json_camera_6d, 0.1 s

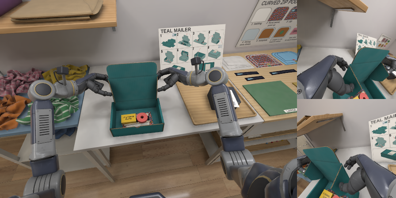R 43 -67 612, -82 49 30, -22 -75 63, 49, tips 15 15 124, 24 78 125, 6 79 125, -10 40 66, -21 39 60. L -166 -47 595, 84 34 43, 2 77 -64, 49, tips 15 -14 124, 24 -78 126, 6 -78 125, -10 -41 66, -21 -39 59. Base. Head -7 49. Camera 1412, 0 -66 -75
{"right": {"position": [0.043, -0.067, 0.612], "rotation": [-0.528, -0.447, -0.722, -0.221, -0.748, 0.626], "gripper": 0.049, "thumb": [0.015, 0.015, 0.124], "index": [0.024, 0.078, 0.125], "middle": [0.006, 0.079, 0.125], "ring": [-0.010, 0.040, 0.066], "little": [-0.021, 0.039, 0.060]}, "left": {"position": [-0.166, -0.047, 0.595], "rotation": [0.547, -0.545, -0.636, 0.017, 0.766, -0.642], "gripper": 0.049, "thumb": [0.015, -0.014, 0.124], "index": [0.024, -0.078, 0.126], "middle": [0.006, -0.078, 0.125], "ring": [-0.010, -0.041, 0.066], "little": [-0.021, -0.039, 0.059]}, "base": [0.000, 0.000, 0.000], "head": [-0.120, 0.849]}

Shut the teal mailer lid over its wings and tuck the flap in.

{"right": {"position": [0.041, -0.066, 0.613], "rotation": [-0.529, -0.450, -0.720, -0.218, -0.748, 0.627], "gripper": 0.041, "thumb": [0.015, 0.019, 0.124], "index": [0.024, 0.074, 0.125], "middle": [0.006, 0.074, 0.125], "ring": [-0.010, 0.040, 0.066], "little": [-0.021, 0.039, 0.060]}, "left": {"position": [-0.165, -0.048, 0.595], "rotation": [0.547, -0.547, -0.634, 0.020, 0.765, -0.643], "gripper": 0.040, "thumb": [0.016, -0.019, 0.124], "index": [0.024, -0.073, 0.126], "middle": [0.006, -0.074, 0.125], "ring": [-0.010, -0.041, 0.066], "little": [-0.021, -0.039, 0.059]}, "base": [0.000, 0.000, 0.000], "head": [-0.117, 0.848]}
